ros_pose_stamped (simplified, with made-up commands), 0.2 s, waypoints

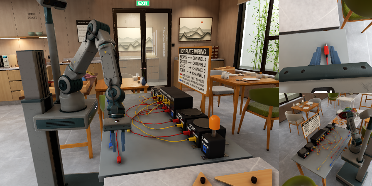R 371 -452 55, 4 -49 -87, -100 -10 0, 24. Base. Camera 434 -1094 441, 4 97 -24, 100 -5 -3
pose: {position: {x: 0.3709, y: -0.4523, z: 0.0548}, orientation: {x: 0.717, y: -0.648, z: 0.188, w: 0.173}}
gripper: {position: 0.0238}
base: {forward: 0.0000, left: 0.0000, turn_left: 0.000}

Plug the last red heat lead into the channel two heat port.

pose: {position: {x: 0.3706, y: -0.4537, z: 0.0287}, orientation: {x: 0.718, y: -0.647, z: 0.189, w: 0.173}}
